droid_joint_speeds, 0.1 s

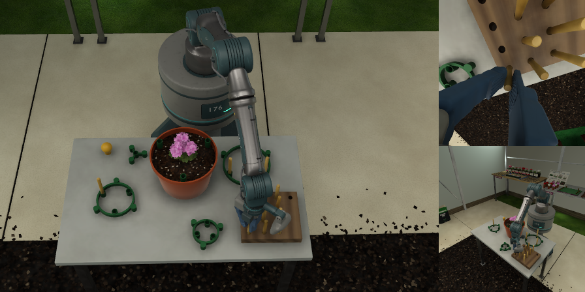R joints 11 55 74 0 51 49, 693 -128 85, 0 0 -100, 87 50 0, 11. Torso joints 28. Base. Camera 1368 -579 1657, -52 25 -82, 41 91 2

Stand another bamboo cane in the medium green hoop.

[0.00, 0.00, 0.00, 0.00, 0.00, 0.00, 1.00, 0.000, 0.000, 0.000, 0.00]
